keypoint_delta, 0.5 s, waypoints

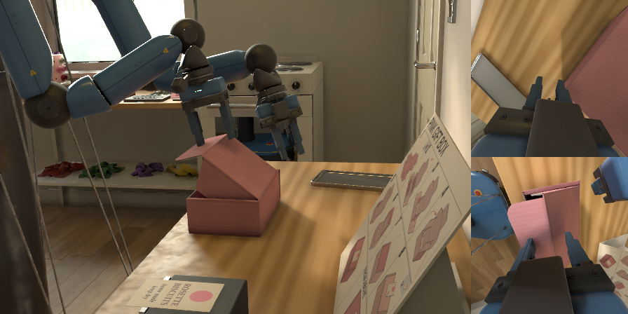R -56 261 1210, 21 98 -6, 95 -22 -23, 62. L 116 313 1250, 28 93 -25, -96 24 -16, 29. Base. Camera 435, -1 25 97, 100 4 0

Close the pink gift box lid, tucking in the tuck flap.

R500501500501500500501500500 L530543445417491499419514461 B500500500
